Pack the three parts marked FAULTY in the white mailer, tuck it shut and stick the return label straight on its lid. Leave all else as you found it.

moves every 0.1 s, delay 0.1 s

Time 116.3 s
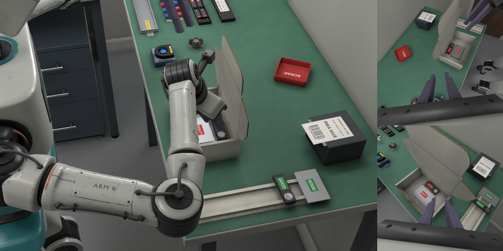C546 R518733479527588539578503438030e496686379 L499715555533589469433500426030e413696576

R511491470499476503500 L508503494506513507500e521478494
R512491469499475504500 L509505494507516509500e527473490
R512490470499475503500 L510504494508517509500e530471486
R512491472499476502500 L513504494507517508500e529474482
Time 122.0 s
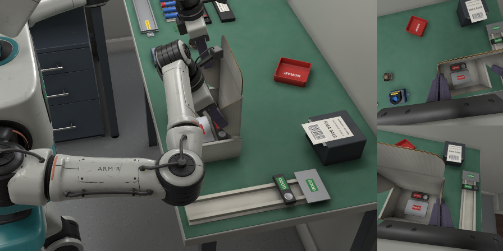C546 R522734480545588512525500403002e497685397 L514727528525597505518500402002e436687562

R494507499503505488500 L491506498503495488500
R494508498503502486500 L489508499503498485500
R494508498503501485500e499505502 L489508499503499485500
R494509498503501485500e500498504 L490509500504499485500
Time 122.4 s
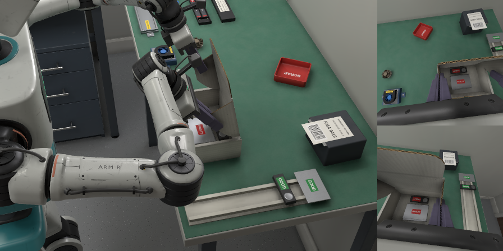C546 R520737480562577513519501402002e496688399 L510729526543590510524499403002e429693567

R495509498503501485500e500496507 L490510500504500485500
R495509498503501486500e499497511 L490511500504500485500
R495509498503501486500e499495514 L490511500503499486500
R496508499502501489500e499496514 L492509500503499489500
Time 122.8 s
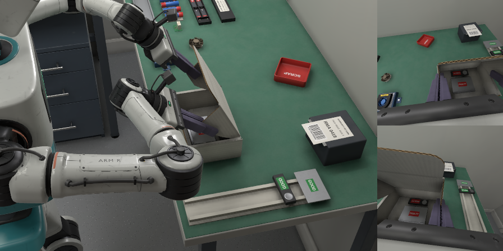C546 R517741479579559516519502402002e496687401 L506733525564575514524498403002e418699572

R497505499501501493500e499499510 L494506500502499493512
R498503499501501497500e499500506 L496504501501500497500
L498502501
hold
